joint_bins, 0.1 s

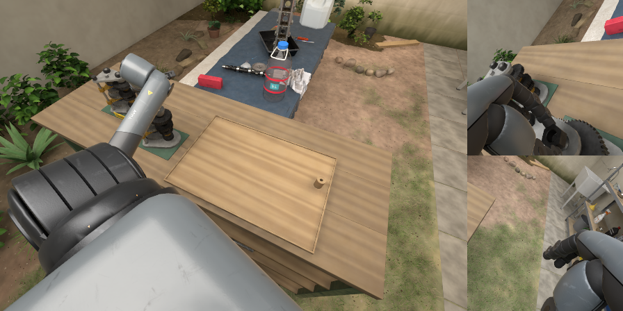R joints 5 136 -28 134 70 -17 63, 486 -380 331, 0 0 -100, 100 0 0, 96, tips 17 -13 122, 29 106 123, 6 107 125, -18 107 121. L joints -15 37 33 105 12 -84 50, 343 685 218, 0 1 -100, -28 -96 -1, 11, tips 17 -26 124, 25 -62 125, 6 -45 63, -14 -43 57. Torso joints 814. Base. Head 43 54. Camera 104 50 720, 43 40 -81, 68 -73 0

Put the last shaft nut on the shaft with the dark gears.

128 128 128 128 128 128 128 255 128 128 128 128 128 128 128 128 128 128 128 128 128 128 127 126 127 129 128 0 128 128 128 128 128 128 128 128 128 128 128 128 128 128 128 128 128 128
